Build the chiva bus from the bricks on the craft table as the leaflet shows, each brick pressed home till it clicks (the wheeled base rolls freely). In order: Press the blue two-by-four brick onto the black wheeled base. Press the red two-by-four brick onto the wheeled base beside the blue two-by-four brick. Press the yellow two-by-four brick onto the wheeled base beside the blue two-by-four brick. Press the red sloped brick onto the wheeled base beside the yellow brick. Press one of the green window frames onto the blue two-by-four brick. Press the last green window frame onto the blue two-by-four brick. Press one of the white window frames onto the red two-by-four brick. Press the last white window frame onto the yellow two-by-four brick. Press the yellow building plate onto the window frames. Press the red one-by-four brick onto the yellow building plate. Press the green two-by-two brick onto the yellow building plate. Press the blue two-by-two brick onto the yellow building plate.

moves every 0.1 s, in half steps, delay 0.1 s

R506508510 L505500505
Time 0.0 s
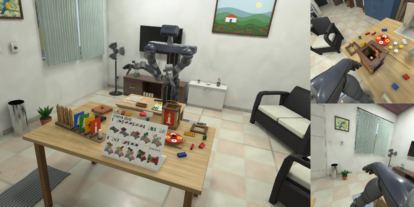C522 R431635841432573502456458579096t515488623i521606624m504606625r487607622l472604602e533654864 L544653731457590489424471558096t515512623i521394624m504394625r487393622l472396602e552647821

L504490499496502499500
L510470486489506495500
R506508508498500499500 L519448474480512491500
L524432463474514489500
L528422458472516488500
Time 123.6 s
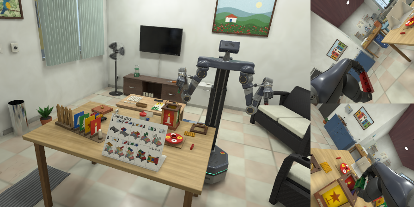C522 R569643718473588461505461408015t515526624i515567625m506545563r490543555l478542551e593681785 L748644671500589454549541577059t515497625i523423626m506423625r490457556l478459551e744680724

B500444505
B500442506
B500440506
B500438506
B499435506
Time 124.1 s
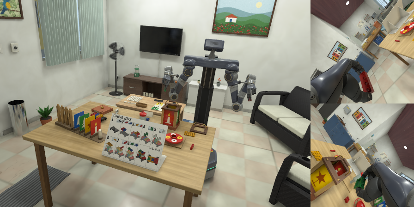C522 R537644727476588459507459409015t515526624i515567625m506545563r490543555l478542551e562681790 L717642684502588452547541578059t515497625i523423626m506423625r490457556l478459551e714680734

B499433507
B500431509
B501430510
L513508499500500500500 B503425514
B504424513
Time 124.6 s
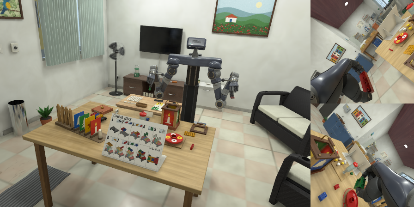C522 R500645731477588459509460409015t515526624i515567625m506545563r490543555l478542551e526681796 L681642693504588453546540579059t515497625i523423626m506423625r490457556l478459551e680680745

B502427509
B500429508
B499429509
B499429510
B500429509
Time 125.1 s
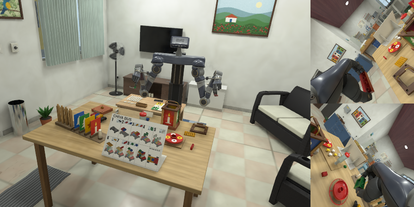C522 R465644736478588457513459410015t515526624i515567625m506545563r490543555l478542551e485681800 L648642705505588452542542581059t515497625i523423626m506423625r490457556l478459551e641680755

B501429508
B502429508
B502431508
B502432508
L504500501 B502434508
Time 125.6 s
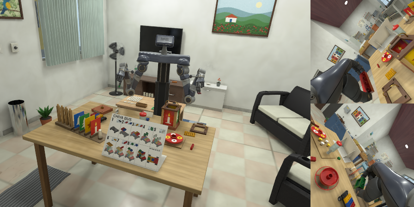C522 R428644738480588457516459410015t515526624i515567625m506545563r490543555l478542551e446681802 L611642714508588453539541582059t515497625i523423626m506423625r490457556l478459551e603680763

B502436508
B501438508
B500440508
B500443507
B501446506
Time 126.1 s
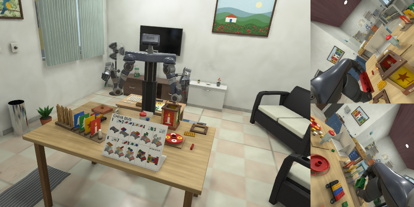C522 R395644738481588456519460411015t515526624i515567625m506545563r490543555l478542551e412681804 L580642720509588453537541584059t515497625i523423626m506423625r490457556l478459551e570680769

B501449506
B501452506
B500455506
B500459505
B500463505
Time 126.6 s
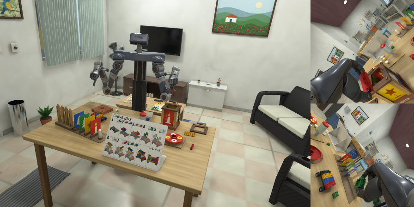C522 R369644738482588456521460411015t515526624i515567625m506545563r490543555l478542551e384681804 L554642724510588453535541584059t515497625i523423626m506423625r490457556l478459551e543680773

B501467504
B500470504
B500474503
B500478503
B500483502
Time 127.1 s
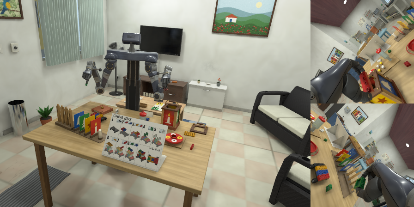C522 R352644738483588456522460411015t515526624i515567625m506545563r490543555l478542551e366681804 L537642727511588453533541585059t515497625i523423626m506423625r490457556l478459551e526680775

B500487502
B500491501
hold
hold
hold
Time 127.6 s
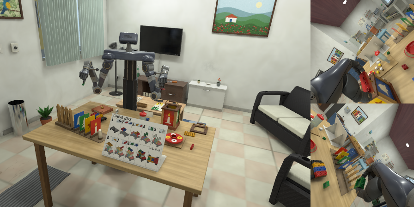C522 R346644738483588455523459411015t515526624i515567625m506545563r490543555l478542551e360681804 L531642728511588453533541585059t515497625i523423626m506423625r490457556l478459551e520680776

hold
hold
hold
L474504495502500501500e495506513
L447512488504500501500e487512527
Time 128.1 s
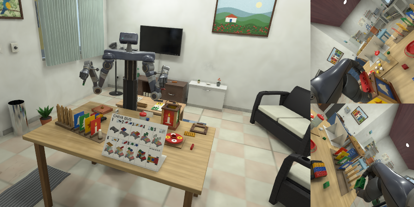C522 R347644738483588455523460411015t515526624i515567625m506545563r490543555l478542551e360681804 L532642728511588453533541585059t515497625i523423626m506423625r490457556l478459551e520680776

L426518483506502500500e479514524
L411520477508502502500e470512513
L403522475508502502500
L403522475508504502500
L403520476505504503500
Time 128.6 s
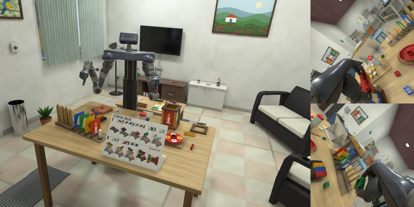C522 R347644738483588455523460411015t515526624i515567625m506545563r490543555l478542551e360681804 L511647722510591459533535587059t515497625i523423626m506423625r490457556l478459551e513683781

L405522477504502507500
L407522477502502507500
L407522476502504509500
L407522476501504511500
L407522476501504511500
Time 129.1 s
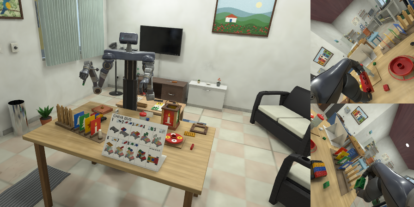C522 R347644738483588455523460411015t515526624i515567625m506545563r490543555l478542551e360681804 L484654715504593464534533588059t515497625i523423626m506423625r490457556l478459551e505685782

L407522476501504511500
L407522476501504511500
L407522476499504510500
L407522476499506510500
L407522477499506512500
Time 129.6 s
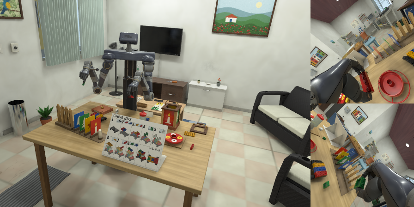C522 R347644738483588455523460411015t515526624i515567625m506545563r490543555l478542551e360681804 L457661708494594465534535587059t515497625i523423626m506423625r490457556l478459551e501685780

L407522477501504511500
L407522476504504507500
L408522474507504504500
L408522474510502501500
L406520473511502499500
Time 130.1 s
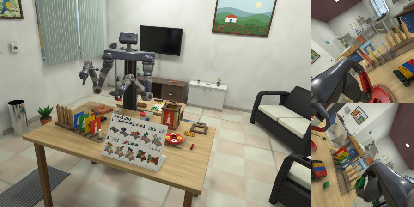C522 R347644738483588455523459411015t515526624i515567625m506545563r490543555l478542551e360681804 L430667702486594469536534587059t515497625i523423626m506423625r490457556l478459551e496682769

L405524475513502497500
L409530476514502495500
L419546477517502492500
L433564478519502491500
L455580484521502489500
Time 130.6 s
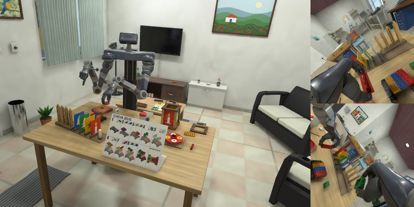C522 R346644738483588455523459411015t515526624i515567625m506545563r490543555l478542551e360681804 L404677695491598482538520590059t515497625i523423626m506423625r490457556l478459551e482672754

L476590490521502489500
L493582496517502492500
L501564498511502497500
L504540501
L504520501502500501500
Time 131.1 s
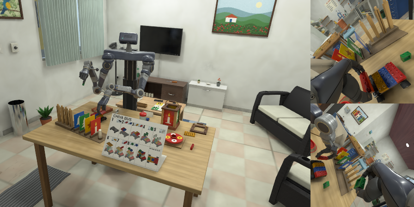C522 R346644738483588455523460411015t515526624i515567625m506545563r490543555l478542551e360681804 L397698693500600499541501591059t515497625i523423626m506423625r490457556l478459551e476669752

L504508501
hold
hold
hold
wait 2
L504498501
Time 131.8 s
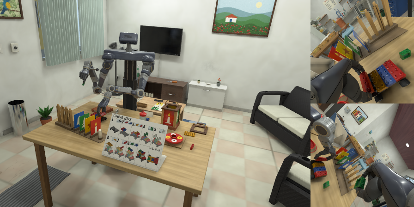C522 R346644738483588455523459411015t515526624i515567625m506545563r490543555l478542551e360681804 L397701693500600500541500591059t515497625i523423626m506423625r490457556l478459551e476669753

hold
hold
hold
L503506503501500498500
L503516505
L501520504
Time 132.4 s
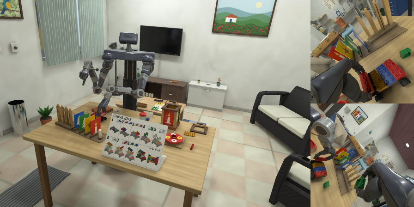C522 R346644738483588455523459411015t515526624i515567625m506545563r490543555l478542551e360681804 L398702693501600500541500591059t515497625i523423626m506423625r490457556l478459551e477669753

L501520502
L502516501
L502512501
hold
L501500502
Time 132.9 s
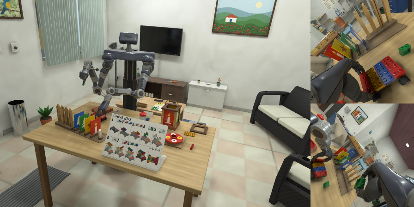C522 R347644738483588455523459411015t515526624i515567625m506545563r490543555l478542551e360681804 L398707693501600500541499591059t515497625i523423626m506423625r490457556l478459551e477670754

hold
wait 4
L499500504
L497500505
L499500504498498501500
L501502502
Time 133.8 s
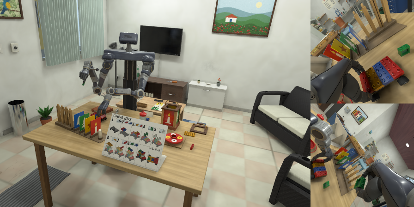C522 R346644738483588455523459411015t515526624i515567625m506545563r490543555l478542551e360681804 L397708694500600500541500591059t515497625i523423626m506423625r490457556l478459551e477670754

L503502503500500500500
L503502503
L502502501
L501500498
L501500502e502496492
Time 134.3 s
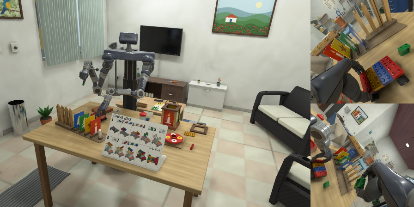C522 R347644738483588455523459411015t515526624i515567625m506545563r490543555l478542551e360681804 L397708694500600500540500591059t515497625i523424626m506423625r490457556l478459551e477671755

hold
Li499510498m501506498
L500500500
L500502500
L501502502
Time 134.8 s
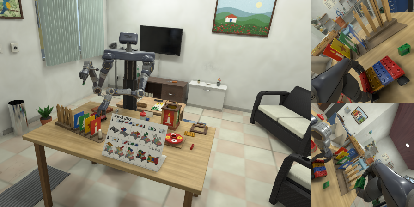C522 R347644738483588455523459411015t515526624i515567625m506545563r490543555l478542551e360681804 L397709694500600500540500591059t515497625i523424625m507423625r490457556l478459551e477670754

hold
hold
L503504503t501477499i499512498m500508497r500500501
L503510503t502462495i498519496m499515495
L503514503t503455492i498522495m499518494
L503516503t503453491i498524494m499519494
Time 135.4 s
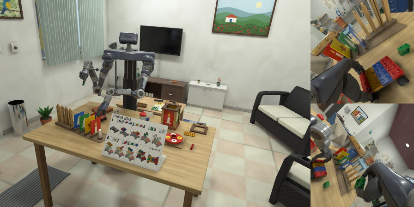C522 R347644738483588455523459411015t515526624i515567625m506545563r490543555l478542551e360681804 L397709694500600500540500591058t515497625i524424625m507424624r490457556l478459551e477670754

L504520501r500500499
L504524501m499519494
L504528501t504453490
L506530502
hold
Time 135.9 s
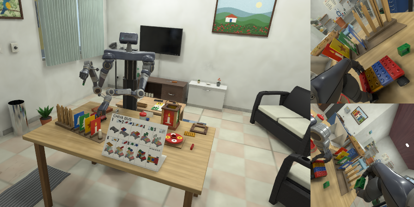C522 R347644738483588455523459412015t515526624i515567625m506545563r490543555l478542551e360681804 L397710694499600499540501591057t515497625i524425625m506425623r490457556l478459551e477670754

hold
hold
L506532502
L506534502
L507532504
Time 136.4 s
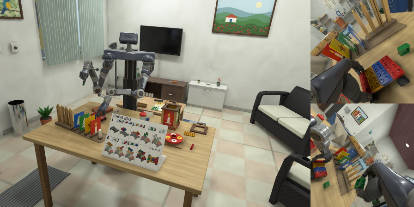C522 R347644738483588455523459412015t515526624i515567625m506545563r490543555l478542551e360681804 L396710693499600499541501591057t515497624i524426625m506425623r490457556l478459551e477670754

hold
hold
hold
L508516502t501475499i499511498m500509498
L508504502t500501500i500501500m500501500
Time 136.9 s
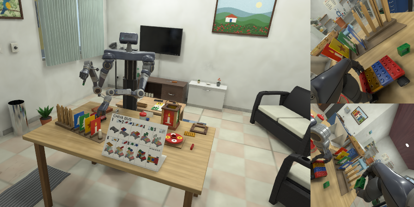C522 R347644738483588455523459412015t515526624i515567625m506545563r490543555l478542551e360681804 L396710694499600499541501591057t515497624i524425625m506425623r490457556l478459551e477670754

L505502503t500502500i500499500m500499500
Lt500503500i500498500m500498500
L505500505t500503500i500496500m500497500
Lt500506500i500488500m500487501r500501502l500501501
L501496502t500505500i500482500m500484501r500503503l501503503
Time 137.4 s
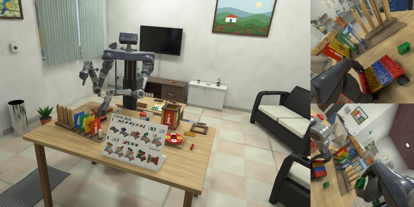C522 R346644738483588455523459411015t515526624i515567625m506545563r490543555l478542551e360681804 L397711694500600500540500591066t515502624i524421625m506422624r490457556l478459551e477671754

L502490501t501500500i500486500r500502506l501502505
L502476501t500496500r500501504
L502462501t500495500r500500503
L501456502m500499501r500500502l500499503
L501458502r500500502
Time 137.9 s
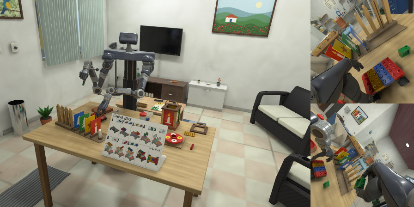C522 R346644738483588455523459411015t515526624i515567625m506545563r490543555l478542551e360681804 L397705694500600500540500591080t515501624i524406625m506407625r490460562l479461556e477670754

L501474502r500500502l500500503
Lr500500502
Lr500500502
L502500501r500500502
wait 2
R516510486505492503500 L529492510493500504500
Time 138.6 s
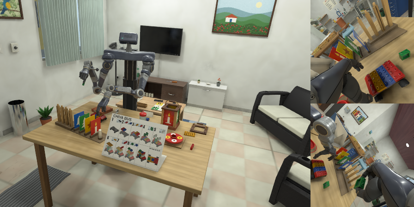C522 R346644738483588455523459411015t515526624i515567625m506545563r490543555l478542551e360681804 L397700694500600500540500591080t515501624i524406625m506406625r490460566l478461559e476669752

R530522466511484505500 L557484519483500508500
R544530452515478506500 L582478526479498511500
R553536441517472507500 L596474529476498512500
R557542434517468507500 L601472533477498510500
R557544432514468508500 L601472533480496507500
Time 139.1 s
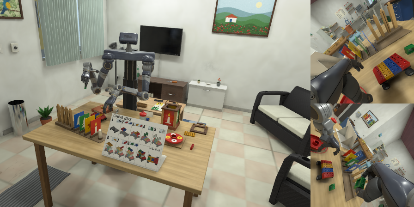C522 R355651727486592463539471413015t515526624i515567625m506545563r490543555l478542551e358680799 L413696698492599485539517591080t515501624i524406625m506406625r490460566l478461559e490680766

R557546432509466506500 L601472531482496504500
R560548431505464505500 L601472531485498502500
R560550431503464505500 L601474531487498501500
R557552434503466505500 L600474528490496499500
R548558442510468503500 L600472528493496494500
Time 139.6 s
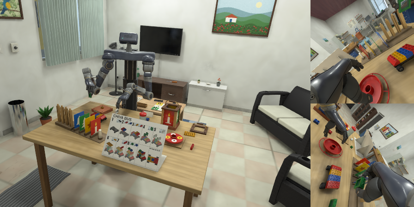C522 R371665708492595469567482428015t515526624i515567625m506545563r490543555l478542551e357678790 L440688705488594469535534587080t515501624i524406625m506406625r490460566l478461559e499687797

R539564452516468502500e482480464 L598472528496496491500
R528566464520470501500 L596472527499496489500
R519566476523474500500 L596472529499494489500
R510562484525478498500 L598472530499494489500
R506556491527480499500 L598472530499496487500
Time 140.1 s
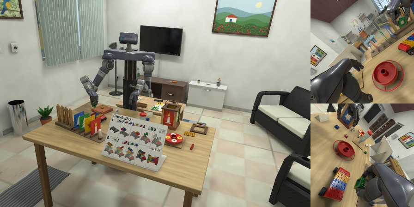C522 R380683696498599483585493448015t515526624i515567625m506545563r490543555l478542551e353673780 L468680712496593464534535587080t515501624i524406625m506406625r490460566l478461559e495685814

R503550497521486499500 L598472528499496487500
R501546498513492499500 L598474528501496490500
R500532500 L598472530498496491500
R501518502 L598472530496496493500
R501506504500500500500 L598472530495496495500
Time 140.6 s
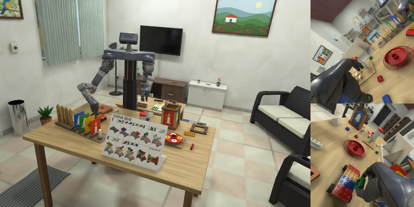C522 R381697695500600500591500458015t515526624i515567625m506545563r490543555l478542551e353670775 L495672719506593463534533588080t515501624i524406625m506406626r490460566l478461559e489685815

R501500502 L598472528493496494500
L598472528493498496500
L596472527492498498500
L583476524492498498500
L563482521494498498500
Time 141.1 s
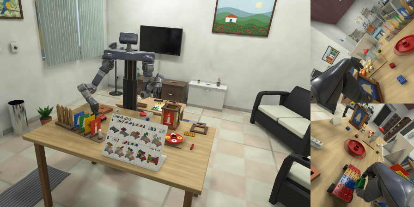C522 R381698695500600500591500458015t515526624i515567625m506545563r490543555l478542551e353670775 L522664726511589456533538586080t515501624i524406625m506406626r490460566l478461559e492687800

L540490515
L521494508498500499500
hold
hold
hold
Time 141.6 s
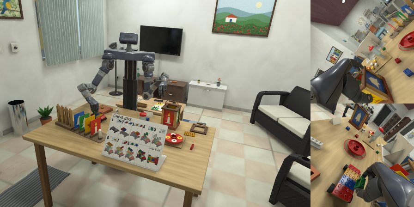C522 R381698695500600500591500458015t515526624i515567625m506545563r490543555l478542551e353670775 L532661729512588453533541585080t515501624i524406625m506406626r490460566l478461559e498687793

hold
hold
L498500501
hold
Rt502517496i502482495
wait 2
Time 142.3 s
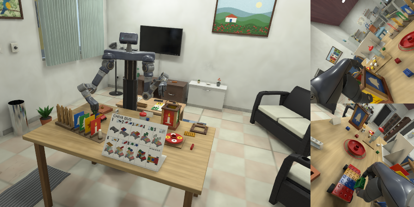C522 R381698695500600500591500458015t515526624i515567625m506545563r490543555l478542551e353670775 L532661729512588454533541585080t515501624i524406625m506406626r490460566l478461559e497687793

R501506504500498500500
R500512506500496500500
R500512506
R501508504
R501504502
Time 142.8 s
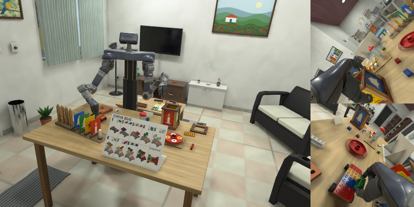C522 R381700696500600500592500460015t515525624i515566625m506545563r490543555l478542551e354671776 L532661729512588454533541585080t515501624i524406625m506406626r490460566l478461559e497687793

hold
hold
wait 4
R500500500
R500502500500498500500
R501502502
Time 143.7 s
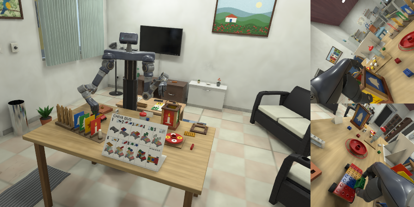C522 R381701696500600500592500460015t515525624i515566625m506545563r490543555l478542551e354671776 L532661729512588453533541585080t515501624i524406625m506406626r490460566l478461559e497687793

R501502504
R499502502
hold
Rt500518495
R501502502
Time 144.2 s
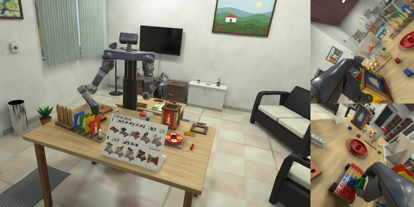C522 R381701696500600500592500460015t516525624i515566625m506545563r490543555l478542551e354671776 L532661729512588453533541585080t515501624i524406625m506406626r490460566l478461559e497687793

hold
R498502499
R498502499
R501502502
hold
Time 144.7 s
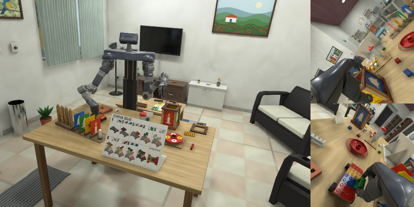C522 R381701695500600500592500460015t515525624i515566625m506545563r490543555l478542551e354671775 L532661729512588453533541585080t515501624i524406625m506406626r490460566l478461559e497687793

hold
hold
R499506502t502521494i504479493
R499510502i504478492
R499512502t502522493
R501512502
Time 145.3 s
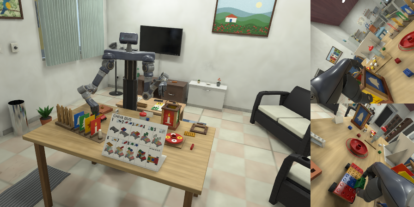C522 R381702696500600500592500460015t515526624i516566625m506545563r490543555l478542551e354672776 L532661729512588453533541585080t515501624i524406625m506406626r490460566l478461559e497687793

hold
Rt501522494
hold
hold
R499512504t502526492i504475491
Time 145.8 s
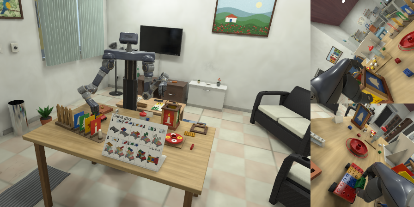C522 R381703695500600500592500460015t515525624i515566625m506545563r490543555l478542551e354672776 L532661729512588453533541585080t515501624i524406625m506406626r490460566l478461559e497687793

R499516504t502527491i504474490
R499518504
R499520504
hold
Rt503527491
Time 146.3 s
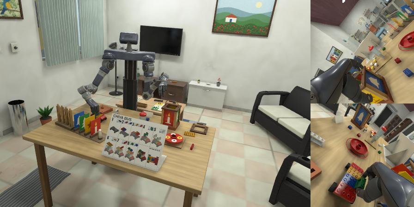C522 R382703696500600499592500460014t515526624i515566625m506545563r490543555l478542551e355672776 L532661729512588453533541585080t515501624i524406625m506406626r490460566l478461559e497687793

hold
hold
hold
R497510503t501514496i502486496
R497502503t500499500i500499500
